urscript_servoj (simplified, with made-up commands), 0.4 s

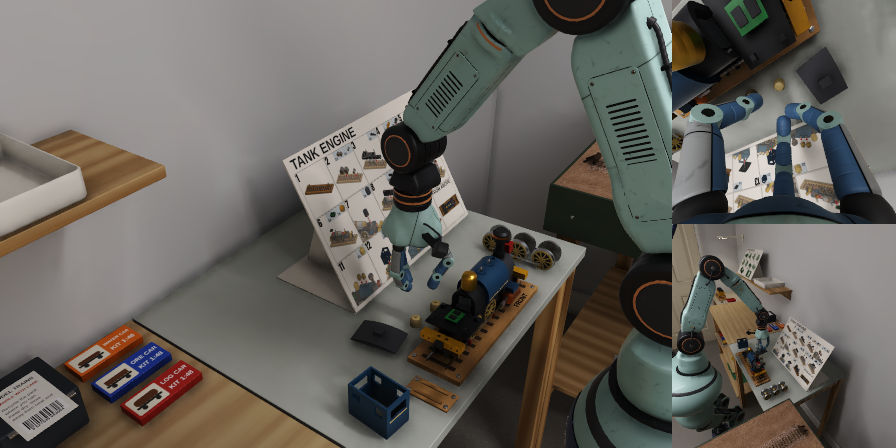R joints 26 11 125 6 36 -38, 322 -165 94, -1 -1 -100, 99 13 -1, 21, tips 0 -36 147, 9 5 147, -9 5 147. Torso joints 243. Base. Camera 191 708 744, 24 -82 -52, -96 -26 -3
servoj([0.4479, 0.1975, 2.1817, 0.1067, 0.6230, -0.6637])
rq_move(217)
set_thumb([0.000, -0.036, 0.147])
set_index([0.009, 0.005, 0.147])
set_middle([-0.009, 0.005, 0.147])
set_torso([0.243])
set_base([0.000, 0.000, 0.0000])

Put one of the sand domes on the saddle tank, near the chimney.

servoj([0.4427, 0.2361, 2.1941, 0.1136, 0.5722, -0.6675])
rq_move(218)
